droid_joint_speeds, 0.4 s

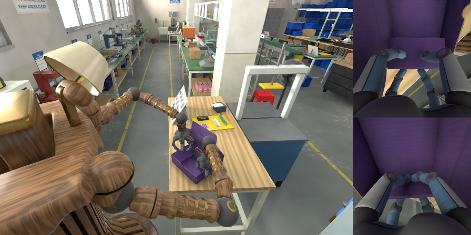R joints 36 69 -88 100 68 -96 106, 674 -115 38, 1 -3 -100, 73 -69 3, 7, tips 0 -13 176, 12 -3 176, -3 13 176, -14 3 177. L joints 41 92 -103 108 89 -72 118, 647 131 86, 1 -8 -100, -63 -78 5, 54, tips 0 37 179, 37 2 179, 0 -37 179, -37 0 179. Torso joints 282. Base. Camera 65 -664 1019, 46 70 -54, 83 -55 0

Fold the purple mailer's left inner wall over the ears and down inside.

[0.00, 0.00, 0.00, 0.00, 0.00, 0.00, 0.00, 1.00, 0.000, 0.000, -0.002, 0.000, 0.000, 0.000, 0.000, 0.000, 0.000, 0.000, 0.000, 0.000, 0.00, -0.09, -0.06, -0.03, -0.09, 0.06, -0.02, 0.72, 0.000, 0.000, 0.000, 0.001, -0.005, -0.002, 0.000, 0.000, 0.000, 0.000, 0.000, 0.000, 0.000, 0.000, 0.000, 0.000]
